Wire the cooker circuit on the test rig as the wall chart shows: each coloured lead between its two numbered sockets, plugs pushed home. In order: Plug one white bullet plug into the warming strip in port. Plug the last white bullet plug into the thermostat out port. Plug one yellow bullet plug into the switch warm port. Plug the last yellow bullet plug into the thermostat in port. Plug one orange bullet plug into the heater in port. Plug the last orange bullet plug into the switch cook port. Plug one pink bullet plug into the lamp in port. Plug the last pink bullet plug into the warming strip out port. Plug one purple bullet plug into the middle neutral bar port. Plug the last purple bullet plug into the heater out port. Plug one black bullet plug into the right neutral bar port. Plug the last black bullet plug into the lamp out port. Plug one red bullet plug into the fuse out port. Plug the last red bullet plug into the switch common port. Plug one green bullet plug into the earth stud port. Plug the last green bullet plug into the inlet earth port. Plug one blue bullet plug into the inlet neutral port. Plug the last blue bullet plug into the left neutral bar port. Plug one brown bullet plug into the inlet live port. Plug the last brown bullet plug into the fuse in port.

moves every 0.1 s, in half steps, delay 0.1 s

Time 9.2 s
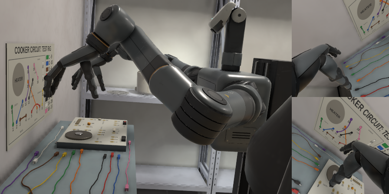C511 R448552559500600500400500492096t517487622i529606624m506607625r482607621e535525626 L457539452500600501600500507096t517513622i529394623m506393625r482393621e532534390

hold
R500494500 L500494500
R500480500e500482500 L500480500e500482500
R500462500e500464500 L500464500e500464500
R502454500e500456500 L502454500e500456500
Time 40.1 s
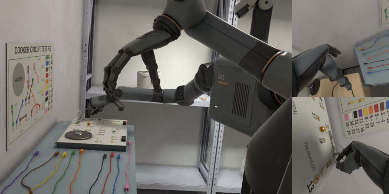C511 R435605662456577546414477455000t517536623i524557625m506545563r486543556e558562619 L498528421500600501594500535096t517513622i529394623m506393625r482393621e588523382

Rt503511497
Ri499489496
hold
hold
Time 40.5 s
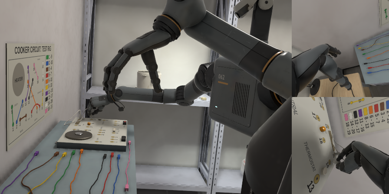C511 R435605662456577546414477455000t517536623i524557625m506545563r486543556e558562619 L498528421500600501594500535096t517513622i529394623m506393625r482393621e588523382

hold
hold
hold
hold
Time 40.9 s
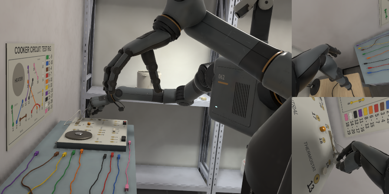C511 R435605662456577546414477455000t517537623i524557625m506545563r486543556e558562619 L498528421500600501594500535096t517513622i529394623m506393625r482393621e588523382

R503502495498500498500t503512496i499487495
R509504491493500495500t503511497i499488496
R511504488491500493500t503512496i499487495
R509506489493500493500t504514495i499485494
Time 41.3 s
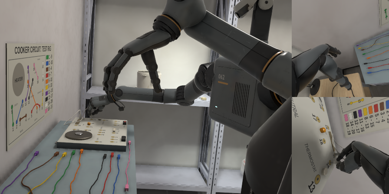C511 R436605661457579544413477456000t516537623i524558625m506545563r486543556e559562620 L498528421500600501594500535096t517513622i529394623m506393625r482393621e588523382

R503510495t504516494i498482492
R502512500t505513496i499485494
Rt505515495i498482493
Rt506517493i499480491
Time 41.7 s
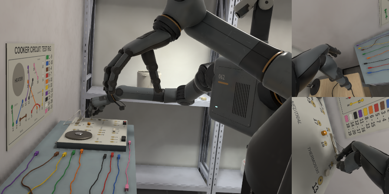C511 R437605659459581542413478456000t515538623i524557625m506545563r486543556e559562620 L498528420500600501594500535096t517513622i529394623m506393625r482393621e588523382

Rt506520492i498478490
Rt506522491i498476488
Rt506521492
R504508501499500506500t507520492i498477489
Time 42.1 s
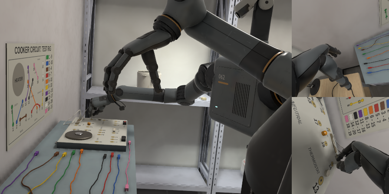C511 R437605659459581542413478456000t515538623i524557625m506545563r486543556e559562620 L498528420500600501594500535096t517513622i529394623m506393625r482393621e588523382

R508510503498500512500
R508512503
R505514503
R501516504500500500500t507520492i498478490
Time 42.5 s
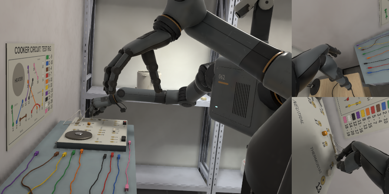C511 R438606659454579541414473456000t515538623i524557625m506545563r486543556e561564619 L498528420500600501594500535096t517513622i529394623m506393625r482393621e588523382

R501520504
R503524506
R503528506
R503530506t508519493i498478490
